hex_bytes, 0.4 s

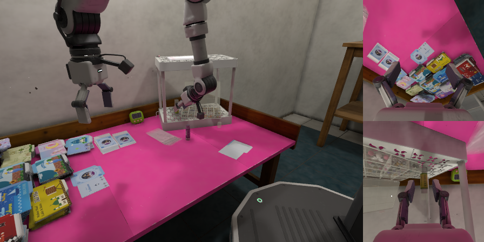R -9 325 866, -44 64 63, -82 0 -58, 40. L -214 189 461, 0 100 0, -17 0 -98, 96. Camera 419, -1 42 91, 100 1 0

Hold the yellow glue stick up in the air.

7B48109017F17E37F094F800800800800800800000
